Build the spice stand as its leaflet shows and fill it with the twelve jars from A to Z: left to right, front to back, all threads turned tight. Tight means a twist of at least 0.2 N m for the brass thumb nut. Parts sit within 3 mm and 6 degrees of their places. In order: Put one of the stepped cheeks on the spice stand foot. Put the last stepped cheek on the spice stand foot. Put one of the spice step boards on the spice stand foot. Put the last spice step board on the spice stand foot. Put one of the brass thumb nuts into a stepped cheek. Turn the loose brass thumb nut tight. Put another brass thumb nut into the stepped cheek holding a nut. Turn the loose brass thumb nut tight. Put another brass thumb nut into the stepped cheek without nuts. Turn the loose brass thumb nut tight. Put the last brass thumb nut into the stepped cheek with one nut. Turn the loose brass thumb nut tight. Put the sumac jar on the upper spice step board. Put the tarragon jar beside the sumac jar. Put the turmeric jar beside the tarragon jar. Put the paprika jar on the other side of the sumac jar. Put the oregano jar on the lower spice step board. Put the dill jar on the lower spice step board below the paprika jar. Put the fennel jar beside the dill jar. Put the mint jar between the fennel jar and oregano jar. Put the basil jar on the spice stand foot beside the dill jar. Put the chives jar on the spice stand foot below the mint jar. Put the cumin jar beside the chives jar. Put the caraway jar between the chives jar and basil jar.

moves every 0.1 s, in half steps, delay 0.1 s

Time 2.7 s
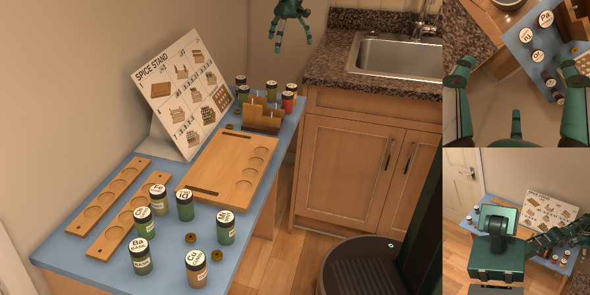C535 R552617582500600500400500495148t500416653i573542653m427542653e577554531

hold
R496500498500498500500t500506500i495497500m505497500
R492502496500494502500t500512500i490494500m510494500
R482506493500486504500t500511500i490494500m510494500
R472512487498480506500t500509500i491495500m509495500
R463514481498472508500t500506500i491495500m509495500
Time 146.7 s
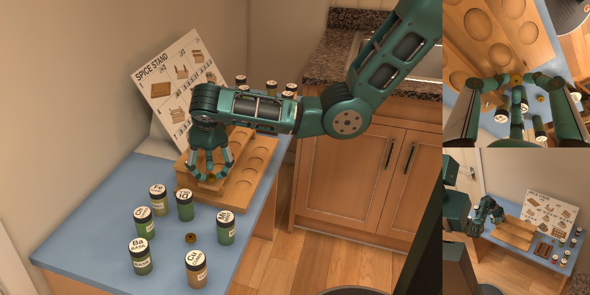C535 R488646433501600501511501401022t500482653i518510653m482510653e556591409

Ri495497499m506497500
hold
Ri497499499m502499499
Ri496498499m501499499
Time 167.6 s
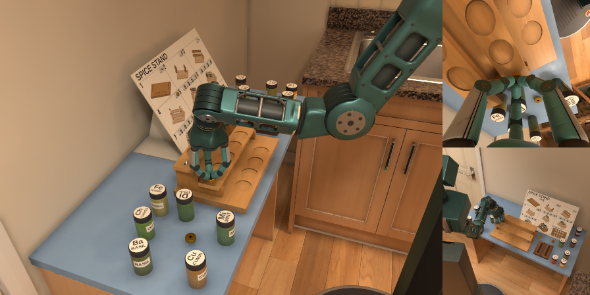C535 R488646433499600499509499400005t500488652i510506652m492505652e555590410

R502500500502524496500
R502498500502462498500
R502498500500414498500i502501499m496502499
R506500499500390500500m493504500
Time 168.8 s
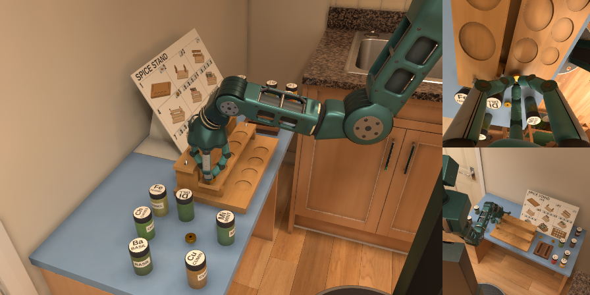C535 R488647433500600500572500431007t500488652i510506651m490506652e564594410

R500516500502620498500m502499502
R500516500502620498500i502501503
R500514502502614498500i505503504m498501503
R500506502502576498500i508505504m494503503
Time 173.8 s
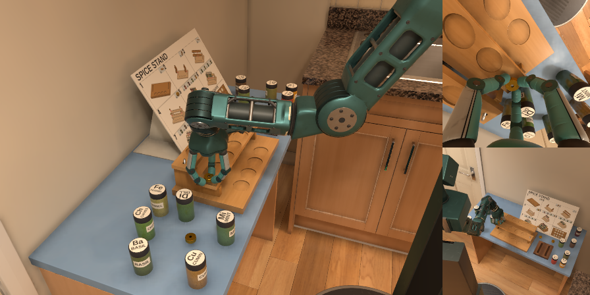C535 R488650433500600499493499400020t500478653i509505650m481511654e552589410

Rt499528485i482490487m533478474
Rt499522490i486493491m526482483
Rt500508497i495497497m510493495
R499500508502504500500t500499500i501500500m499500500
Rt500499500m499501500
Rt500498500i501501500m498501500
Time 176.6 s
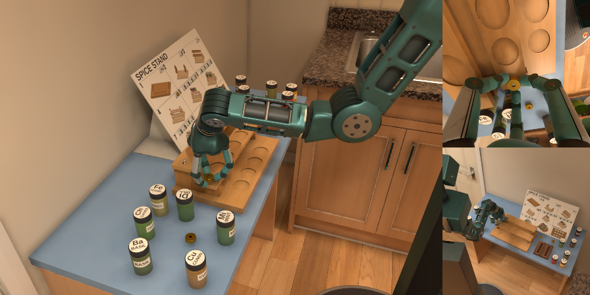C535 R488650433501600500542500409027t500476653i513508650m477513653e561593410

R496500502500502500500
Ri501500500m505497500
Rt500505498i494497497m505497497
R500502502500502500500t500514494i482490489m517490490
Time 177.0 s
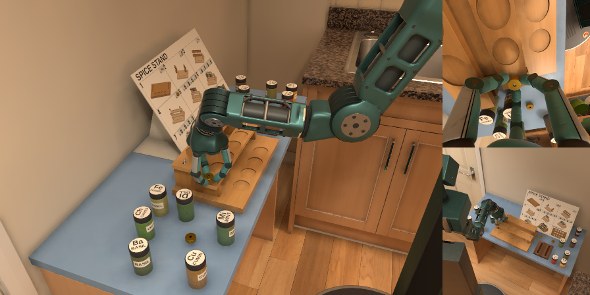C535 R488650434501600500541500409023t500476653i514508653m483510653e560593410

R500502502500514500500t500522489i472484480m527484481
R500500502500528502500t500524488i470482477m530482478
R500498502500534500500t500523488
R500498502500536500500
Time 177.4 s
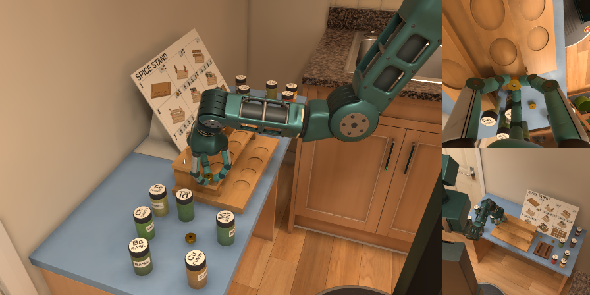C535 R488650433500600500530500405018t500479651i512507651m485509651e558592410

R500500502500538500500
R500500502500540500500
R500498504500540500500
R500498504500536500500
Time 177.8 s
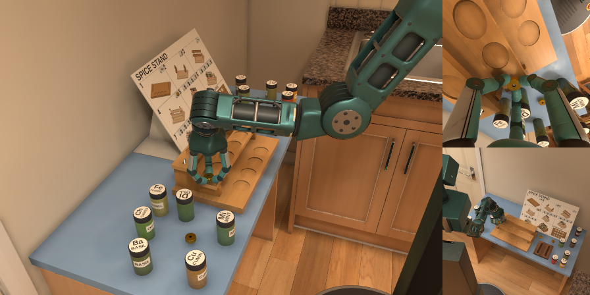C535 R488650433500600500508500400018t500479652i512507651m485509651e555590410

R498500504502524500500t500524487i473485479m529483479
Ri475486481
hold
hold
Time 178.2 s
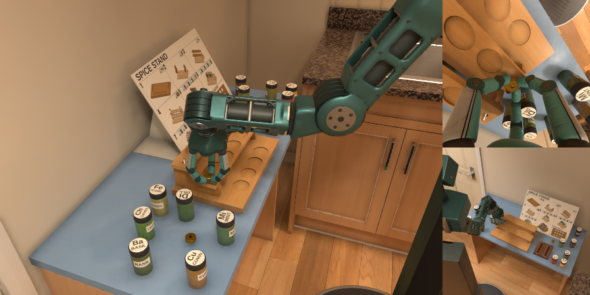C535 R488650433500600501492501400016t500480651i509505650m484509652e552589410

R497500506500502500500t500512495i487493492m516490492
Rt500499500i499500500m501500500
Ri501500500m499500500
R496502504500500500500t500499500i501501500m499500500
Rt500498500i501500499m499500500
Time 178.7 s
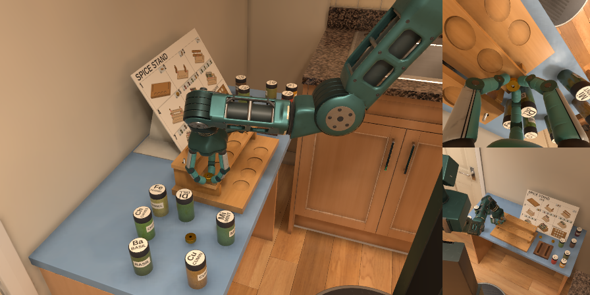C535 R488650433500600500491500400021t500478652i512507652m481511653e552589410

R498500502500496500500m500500499
R500500502500484500500
R500500500500472500500t500501500i498499498
R500500500500466500500t500503500i497498498
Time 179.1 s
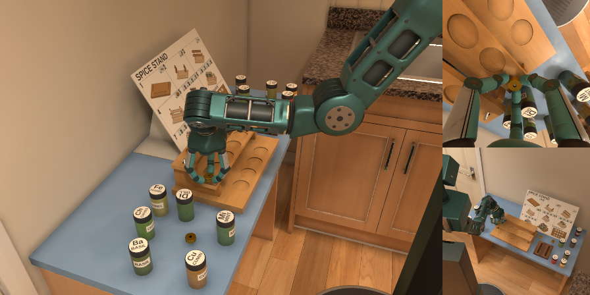C535 R488650434500600500499500400025t500476652i514508652m481511652e553590410

R500500500500466500500i497498498
R500500502500464500500
R498500500500464500500t500502499i496498498
R498500500500464500500
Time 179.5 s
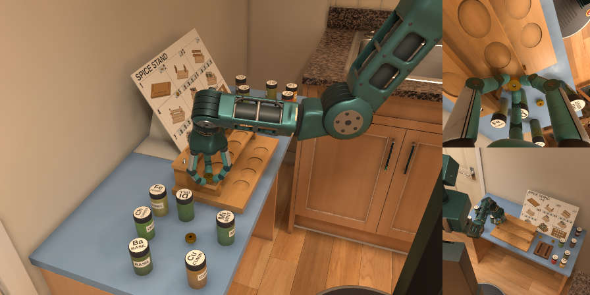C535 R488650434501600500524500403023t500478652i513508651m481511652e558592410

R498500500500468500500
R500500500500478502500
Rt500502499i495497498
hold
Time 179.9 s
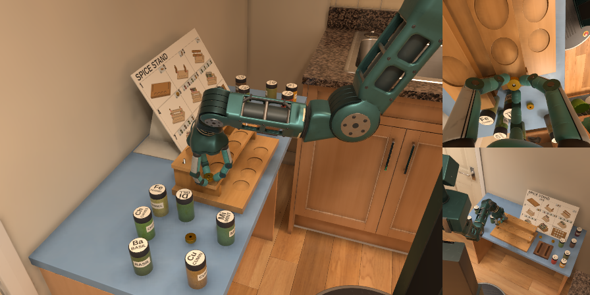C535 R488650434500600501542500409023t500478652i513507651m481511652e561593410

Rt500503499
Rt500499501i501500501m501499501
R496500502i502501502m503498501
R494500503i503501501
R494502503500502498500t500499500m504497500
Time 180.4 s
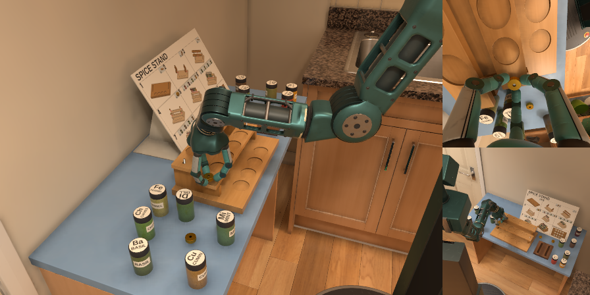C535 R487650434500600500542501409024t500477653i515509653m483510653e560593410

Rm503499500
Rt500510496i487492494m512493494
R500502502500504500500t500520491i475486485m523487485
R500500502500514500500t500525487i467481476m531482476
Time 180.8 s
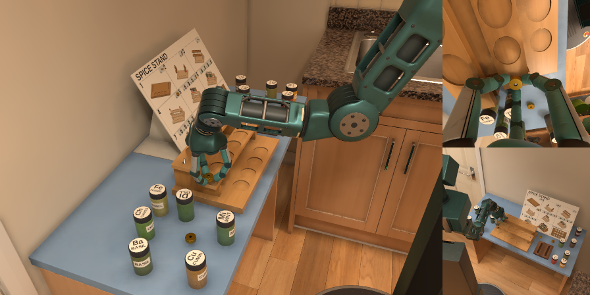C535 R487650434500600500540500408020t500481651i515509652m484509653e559592410

R500500502500526500500
R500500504502534500500i470483478
R498500504502538500500
R499500506502540500500i473485480
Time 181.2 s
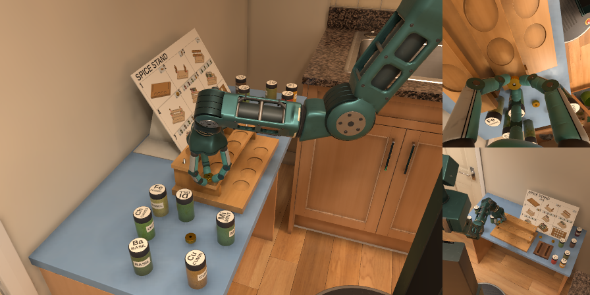C535 R487650433500600500521500402019t500479652i512507651m484509653e556591410

R499500506502540500500
R501500508502540500500
R501500508502540500500t500528485
R503500506502528500500t500526486i474485481m526485480
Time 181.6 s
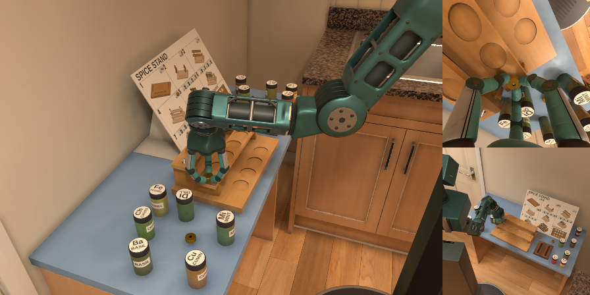C535 R487650433500600500497500400017t500478652i512507651m487508651e552589410

hold
hold
Rt500520490i480488486m520487486
R503500506500502498500t500507497i493496496m507495496
Rt500499500i501500500m499500500
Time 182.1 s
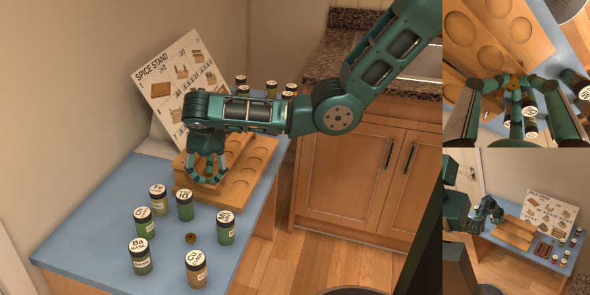C535 R487650433500600500492500400018t500478652i512507651m487508651e551588410

R503498506t500499500
R503492506500504500500t500498500i501501500m499501500
R502484504t500498500
R500472504
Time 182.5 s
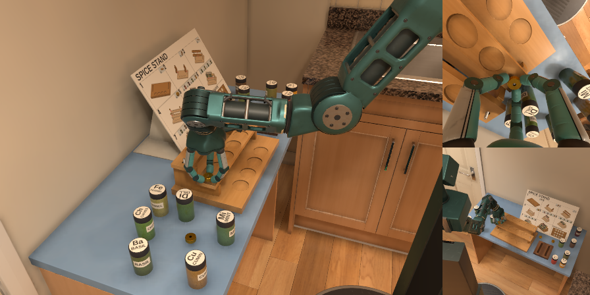C535 R487648434500600500490500400025t500475652i515508652m482510653e551588410

R502464502t500501500i500500499m502499498
R500470500t500502500i503502500m499501499
R500480498i505503500m497502500
Ri505503501m496502501
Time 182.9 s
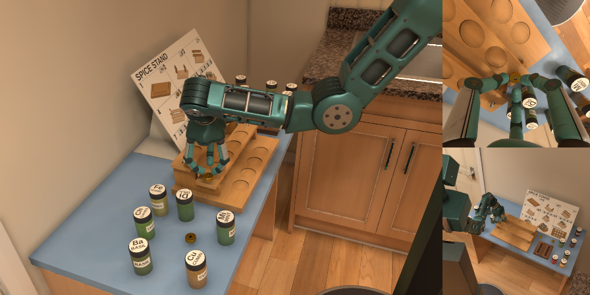C535 R487642434500600500490500400025t500476652i517510651m483510651e551588410

hold
Ri502501501m498501501
hold
Rt500498500i502501500m498501500
R500500496500496500500i502501500m498501500
R497500490500490500500
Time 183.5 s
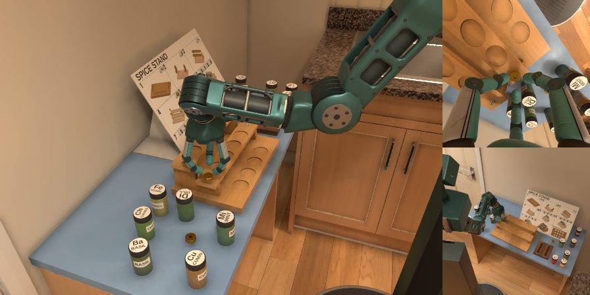C535 R487642434500600500490500400031t500476652i520512652m480512652e551588410

R496502478500482500500
R493502468500476500500
R490502461500468500500
R488502457500464500500
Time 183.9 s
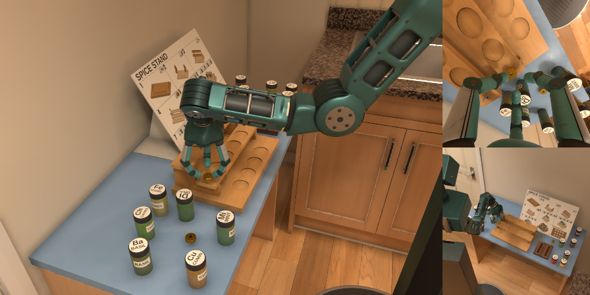C535 R486642430500600500502500400033t500475652i522512652m478512652e552589408

R488504455500462500500
R488502453500462500500
R488502453500462500500
R488502455498462500500
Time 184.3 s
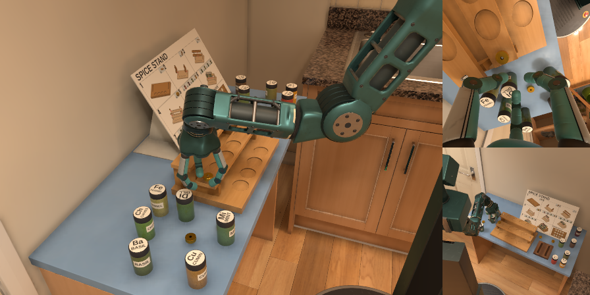C535 R483643420501600501531501405033t500475652i522512652m478512652e554590404

R488504455498462500500
R488504455500462500500
R488502455500462502500
R488502455498464500500
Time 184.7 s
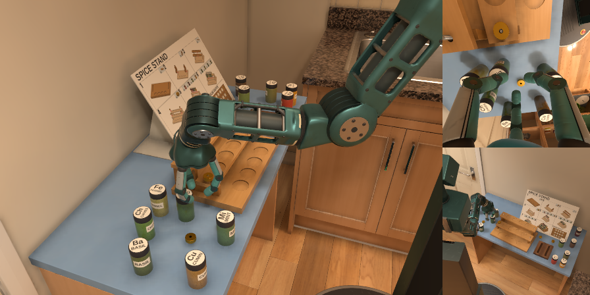C535 R481643412501600501553500415033t500475652i522512652m478512652e555590402

R488504457498464500500
R488504459500466500500
R491508467500472500500
R492508473498478500500
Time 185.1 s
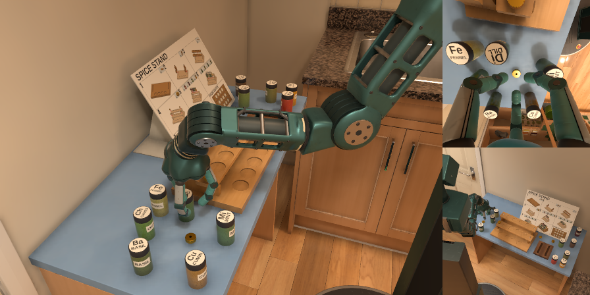C535 R478644402501600501574500433033t500475652i522512652m478512652e555590400

R494512482498486500500
R497512490500492502500
hold
hold
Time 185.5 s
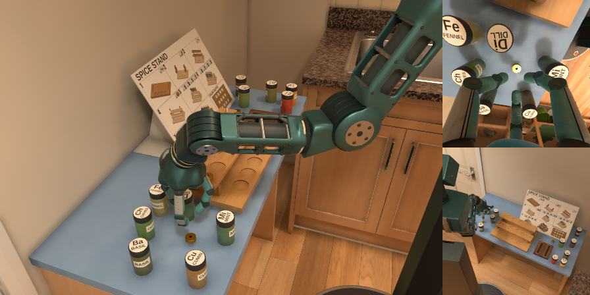C535 R477646399501600500580500440033t500475652i522512652m478512652e555590399

hold
hold
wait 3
R500512500
R500526500
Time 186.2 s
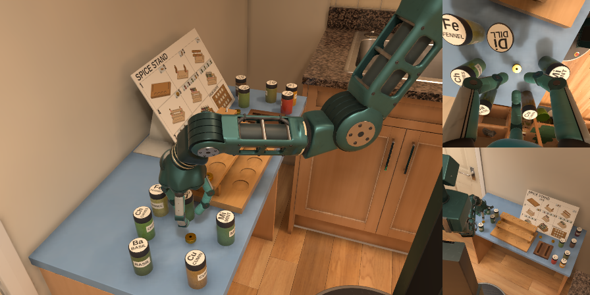C535 R477647399500600501580500440033t500475652i522512652m478512652e556590399

R500548500
R500564500
R502570500
R500562500
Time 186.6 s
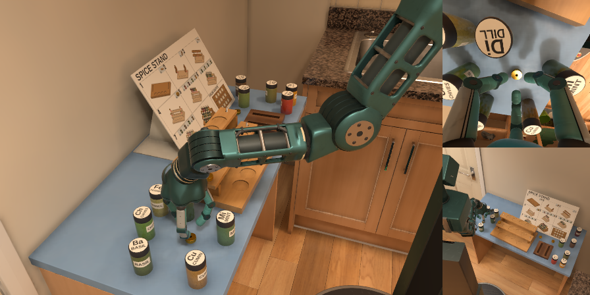C535 R477659399501600501580500440033t500475652i522512652m478512652e555590399

R500546500
R500528500
R500512500
hold
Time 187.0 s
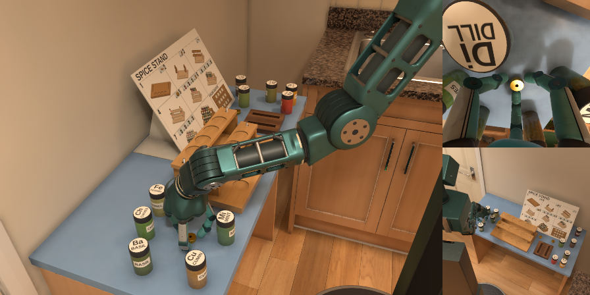C535 R477666399500600501580500440033t500475652i522512652m479512652e553589399

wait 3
R502502500500498500500t500504500i496498500m503498500
hold
R500502500t500504500m503498500
Rt500504500i496498500m503498500
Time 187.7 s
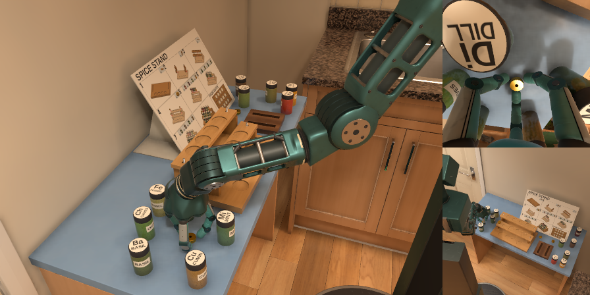C535 R477666399500600501581500441027t500478652i519511652m481511652e553589399

Rt500504500i496498500m503498500
Rt500504500i496498500m503498500
R500492500t500502500i501500500m499500500
R500478500t500503499i496498498m504498498
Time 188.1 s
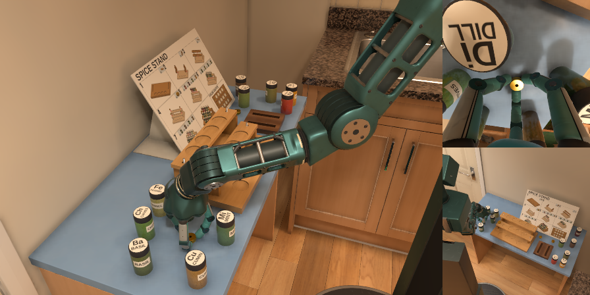C535 R477666399500600501581500441022t500481653i517510653m483510653e553589399

R500452500t500506497i492495496m508495496
R500434504500502500500t500508496i488493494m512493494
R498424520500508500500m511494495
R496422543500514498500
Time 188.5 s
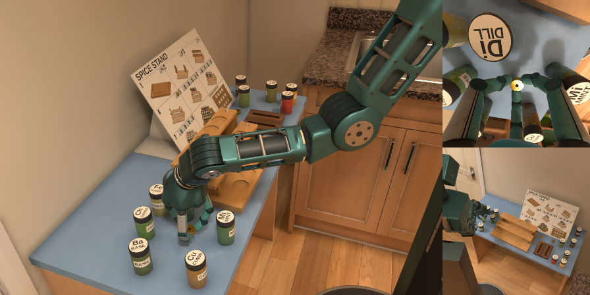C535 R477656399500600500580501440020t500483652i516509652m483510652e556591400

R492428569500520498500
R489436585500526498500
R488442595500530500500
R489446597500530500500
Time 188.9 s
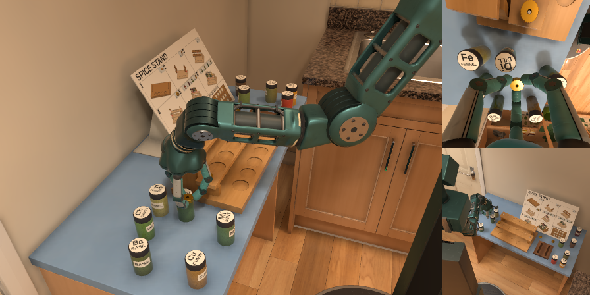C535 R475641414500600500570500428020t500483652i516509652m483510652e553589405

R490450593500528500500
R491456583502526500500
R492466569502522500500
R495478555500518498500
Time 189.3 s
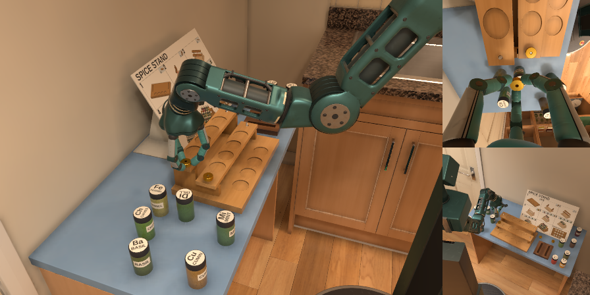C535 R474632430500600500556500417020t500483652i516509652m483510652e549587410

R497492534500512498500
R498500520502506500500
R499504508
hold
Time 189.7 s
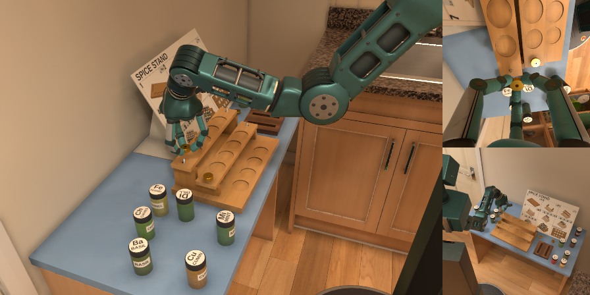C535 R473630439501600500548500412020t500483652i516509652m483510652e546585413

R500500500
hold
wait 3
R496508502
R493516507
